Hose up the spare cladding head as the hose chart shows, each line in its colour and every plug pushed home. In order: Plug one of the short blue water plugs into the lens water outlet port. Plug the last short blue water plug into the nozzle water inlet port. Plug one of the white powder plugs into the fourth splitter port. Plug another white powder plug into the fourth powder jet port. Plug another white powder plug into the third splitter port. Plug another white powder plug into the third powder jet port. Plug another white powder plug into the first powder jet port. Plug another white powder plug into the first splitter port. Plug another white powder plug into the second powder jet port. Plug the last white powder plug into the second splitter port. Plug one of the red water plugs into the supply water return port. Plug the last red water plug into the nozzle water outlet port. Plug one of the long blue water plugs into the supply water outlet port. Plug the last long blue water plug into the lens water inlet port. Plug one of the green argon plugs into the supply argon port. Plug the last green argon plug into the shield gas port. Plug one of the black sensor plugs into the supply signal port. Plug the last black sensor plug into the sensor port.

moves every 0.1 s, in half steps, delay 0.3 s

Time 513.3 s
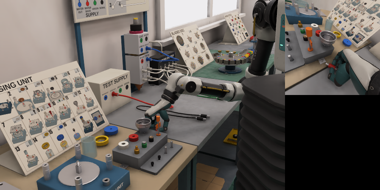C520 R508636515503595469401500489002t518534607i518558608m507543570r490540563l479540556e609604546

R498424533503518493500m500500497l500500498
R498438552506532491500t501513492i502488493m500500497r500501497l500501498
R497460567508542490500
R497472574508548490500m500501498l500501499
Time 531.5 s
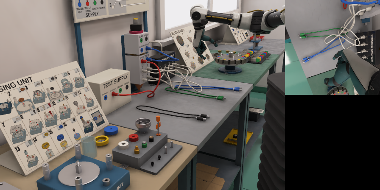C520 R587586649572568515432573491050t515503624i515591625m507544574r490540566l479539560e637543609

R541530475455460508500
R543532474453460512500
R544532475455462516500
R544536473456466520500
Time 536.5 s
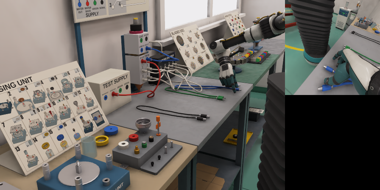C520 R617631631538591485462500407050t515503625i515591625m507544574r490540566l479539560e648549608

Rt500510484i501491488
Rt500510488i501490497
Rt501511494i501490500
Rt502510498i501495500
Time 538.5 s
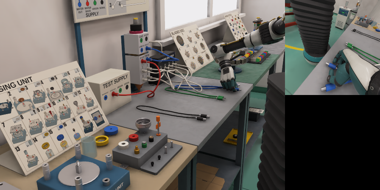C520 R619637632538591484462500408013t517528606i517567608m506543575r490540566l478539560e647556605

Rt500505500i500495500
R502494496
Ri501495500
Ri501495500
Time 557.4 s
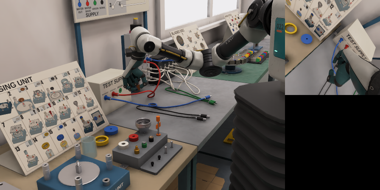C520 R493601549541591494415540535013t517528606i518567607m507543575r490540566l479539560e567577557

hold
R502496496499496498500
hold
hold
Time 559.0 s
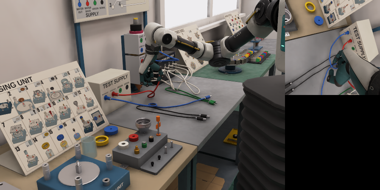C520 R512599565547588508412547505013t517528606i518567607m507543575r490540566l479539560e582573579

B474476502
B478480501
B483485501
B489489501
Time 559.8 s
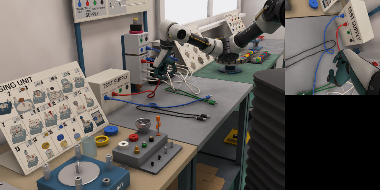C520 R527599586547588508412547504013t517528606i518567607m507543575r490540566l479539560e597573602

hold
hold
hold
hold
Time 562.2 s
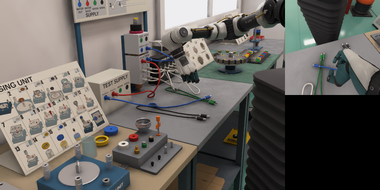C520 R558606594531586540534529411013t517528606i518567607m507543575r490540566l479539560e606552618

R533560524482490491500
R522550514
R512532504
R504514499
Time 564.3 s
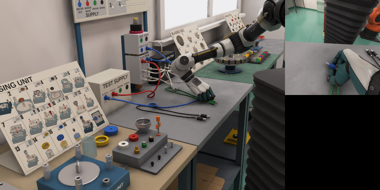C520 R575635603536590525556500417013t517528606i518567607m507543575r490540566l479539560e615567613

R499496498
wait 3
R501498497t500505500i500496500
R499498496
Ri500496500
R502496499i500495500
R502496499t500501500
Rt500498500i500495500
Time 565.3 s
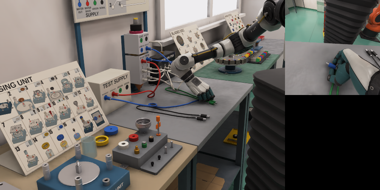C520 R575636603536590525556500417009t517530606i518565607m507543575r490540566l479539560e615567613

R499498498t501502498i501497498m499500499r500500499
Rt502512493i502489493m500500497r500500497l500500498
Rt503521488i504483488
Rt503522488i504482488m500500497r500500497l501500497
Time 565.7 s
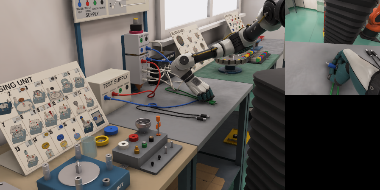C520 R575635603536590525556500417005t517532607i518560608m507543575r490540566l479539560e615567613

Rt503522488i504480488m500500497r500500497
R502492499m500500497r500500497l501501497
R501472502i505480486m500500497r500500497
R498450504m500500497r500500497l500500498
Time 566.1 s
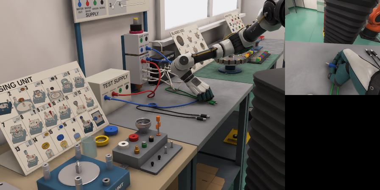C520 R575636603536590525556500417001t518535605i519558606m507543572r490540563l479539558e615567613

R488430493502502503500i505479485m500500497r500501497l500500498
R477418477506504506500
R456424460511512512500m500500497r500501498l500501498
R438440447512522518500
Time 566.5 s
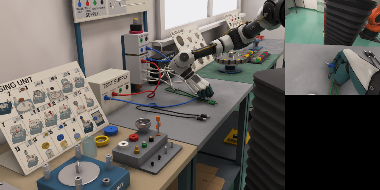C520 R574630603536590525556501417001t518535605i518558607m507543568r490540560l479540554e614561616

R430454446513534520500
R429462451511544519500m500501499r499501499l500501499
R428466457507550517500
R427468460506554516500
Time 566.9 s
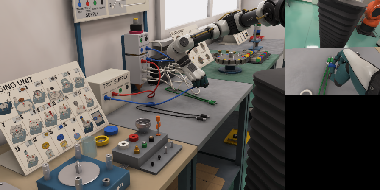C520 R567617597531591529550510414001t518535606i518558607m507543565r490541557l479540552e608545621

R429470463506554513500m500501499r500502499
R429470466505556511500
R431472469504558509500
R433472472504558509500
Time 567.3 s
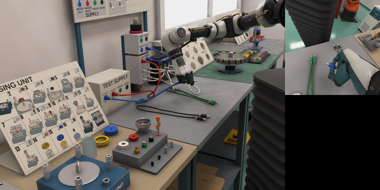C520 R550608586529593524512522403001t518535606i518558607m507544563r490542556l478542551e605550619

R436472476502558506500
R437472477501560504500
R441472480501560504500
R444472482498556504500
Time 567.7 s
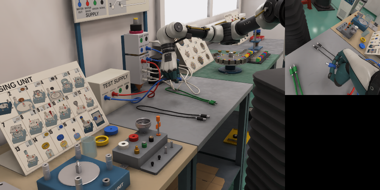C520 R534602579531594515469525408002t518535606i518558607m507545562r490543556l478542551e601557614

R457476486497546502500
R472484490498532501500
R487490494
R496496498501504502500
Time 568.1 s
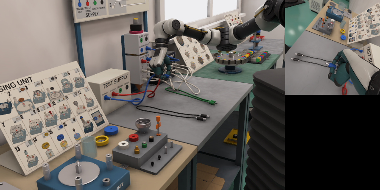C520 R521597575532595500432523430002t518535606i518558607m507545562r490543556l478542551e597563609

hold
hold
hold
hold
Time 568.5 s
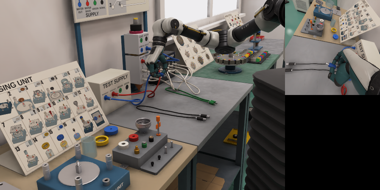C520 R517595573531595494422522441002t518535606i518558607m507545562r490543556l478542551e595565607

B502502495
B507509482
B515517465
R499496491500500500500 B522524450
B525528443
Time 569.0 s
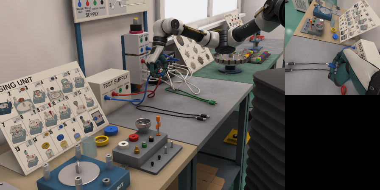C520 R517595574531595494422522441002t518535606i518558607m507545562r490543556l478542551e596565607

B525529442
B523526448
B517519461
B509509479
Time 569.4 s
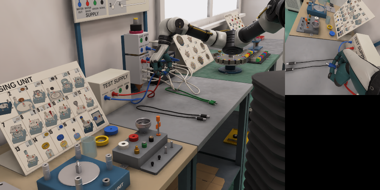C520 R522595579529595490415521453002t518535606i518558607m507545562r490543556l478542551e604565602

hold
hold
hold
hold
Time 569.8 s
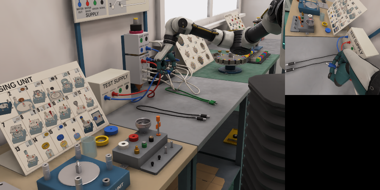C520 R526595583528595487410522463002t518535606i518558607m507545562r490543556l478542551e611564597

hold
hold
hold
hold
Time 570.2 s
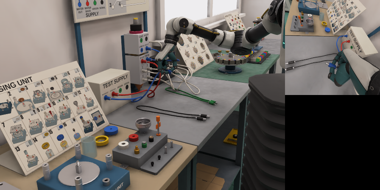C520 R527595584528595486410521463002t518535606i518558607m507545562r490543556l478542551e611565597

R502496499
hold
hold
hold
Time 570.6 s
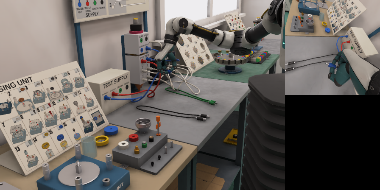C520 R526595584528595486410522463002t518535606i518558607m507545562r490543556l478542551e611565596

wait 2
R492494506503516498500
R480490513508532497500
R472486519508548497500
R465484523509560499500
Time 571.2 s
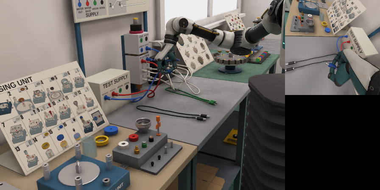C520 R526595584528595487410522463002t518535606i518558607m507545562r490543556l478542551e611565596

R463482525510566501500
R466482525508568502500
R471482524508568504500
R475480524509568506500
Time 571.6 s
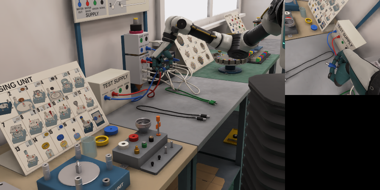C520 R520593588525595482403525497002t518535606i518558607m507545562r490543556l478542551e607569593

R479480526507566507500
R482480527508566509500
R488480525511566512500
R492478524511566512500
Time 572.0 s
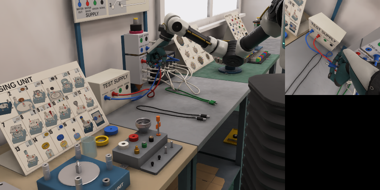C520 R513589594512597478414521546001t518535605i518558607m507545562r490543556l478542551e600575586

R498478526512566514500t503520488i505479484
R502480525513564513500
R508480526515564512500
R511480527518562512500
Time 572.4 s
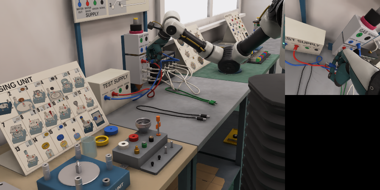C520 R509586600493598482445511583001t518535605i518558608m507545562r490543556l478542551e593580577

R515482526519562511500
R518484527520562508500
R521486532522562507500
R525488537525560505500
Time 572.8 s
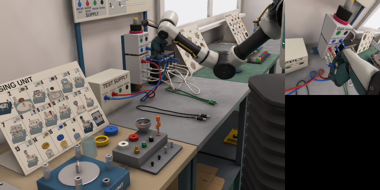C520 R509582607478597499490498600001t518535605i519558607m507545562r490543556l478542551e586583568

R516492538522552500500
R503494537515540497500
R489496527509520499500
R482496517
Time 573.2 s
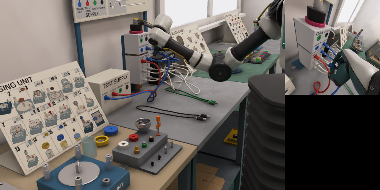C520 R513579615477594526537484592001t518535605i518558607m507545562r490543556l478542551e579583561

R487496506500498500500
hold
hold
hold
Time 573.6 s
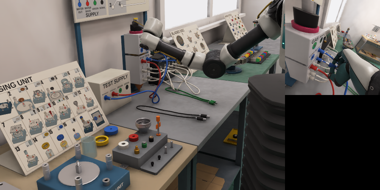C520 R512579622484592536553477582001t518535605i518558607m507545562r490543556l478542551e573578560

hold
hold
R503496498
hold
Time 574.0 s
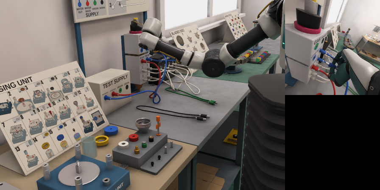C520 R511579623484592536552477582001t518535605i518558607m507545562r490543556l478542551e572578560

hold
hold
hold
hold
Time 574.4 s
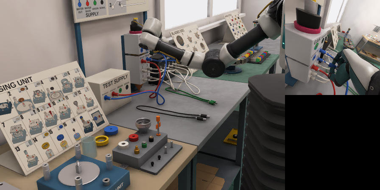C520 R511579623484592536552477582001t518535605i518558607m507545562r490543556l478542551e573578560

hold
R486494507497500495500
R471494517493498490500
R466494521t502520489i505479483
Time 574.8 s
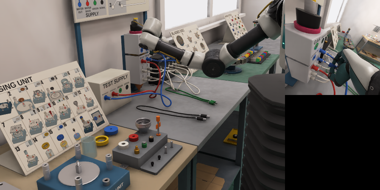C520 R511579623484592536552477582001t518535605i518558607m507545562r490543556l478542551e573578560

R471496517
R480494513
R487494509
R492494506
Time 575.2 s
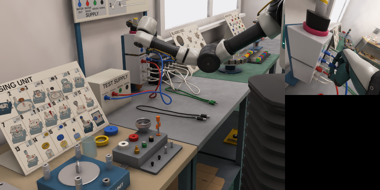C520 R506579626488594532550478583001t518535605i518558607m507545562r490543556l478542551e567572559

R492496503
R494496502
R495496503
hold
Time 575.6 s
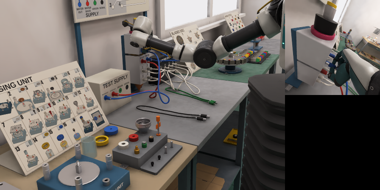C520 R502579629488594532550478583001t518535605i519558607m507545562r490543556l478542551e564567559

hold
hold
R497496499500504500500
R496494501501506502500
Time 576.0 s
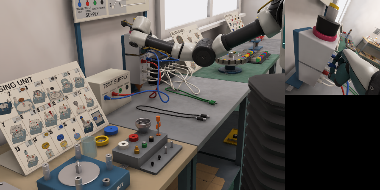C520 R501579629488594533550478583001t517535605i519558607m507545562r490543556l478542551e562566559

R492494503501506502500
R492496503500506500500
R491496504501508502500
R488496503501508502500
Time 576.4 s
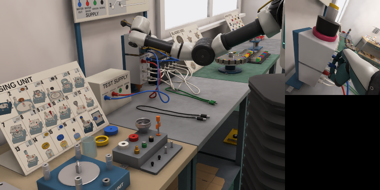C520 R500579629488594533553478582001t517535605i519558607m507545562r490543556l478542551e561565559

R486496504501508502500
R484496506501508502500
R488498503501506502500
R489498502501504502500t506519490i505478482
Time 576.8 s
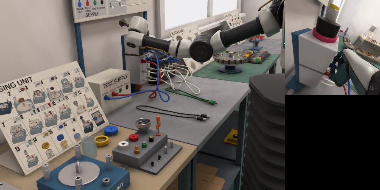C520 R499579630489593534558478579001t515535605i518558607m507545562r490543556l478542551e559560558

hold
R489498502t506521487i505479485
hold
hold
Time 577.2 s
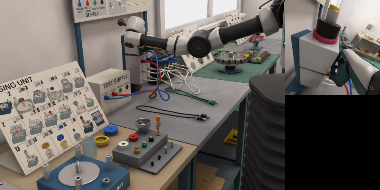C520 R498579631490593536562478575001t515536605i518558607m507545562r490543556l478542551e556556557

R496498501499490498500t505516491i504483490
R503498498498482497500t502506497i501493497
R508498497498480497500t500499500i500501500
R508498497498486497500t499496502i500503500
R503494498499502498500t499495501i500504499
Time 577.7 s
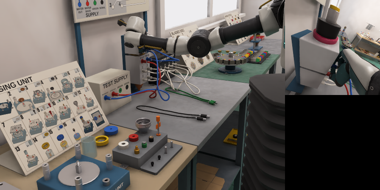C520 R498579631490593535560478577001t515536605i518558608m507545562r490543556l478542551e557557557

R503488498501514502500t500492501i499507499m500499505r500498504l500499504
R506478494500504500500t501493501m500498507l500499503
R514470488498488497500t502497500i499503500m500499508r500498507l501498506
R535460481498484497500t502501500m500500506r500499504l500500503
